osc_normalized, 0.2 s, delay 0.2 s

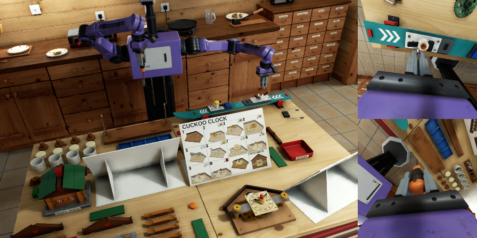R 408 -80 426, -1 0 -100, 93 -38 -1, 33. L 339 644 156, 0 0 -100, 11 -99 0, 8. Base. Camera 1928 -30 1078, -82 7 -57, 13 99 -6

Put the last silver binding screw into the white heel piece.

[0.000, 0.000, 0.000, 0.000, 0.000, 0.000, 0.99, -0.003, 0.013, -0.019, -0.001, 0.003, 0.011, 1.00, 0.000, 0.000, 0.000]
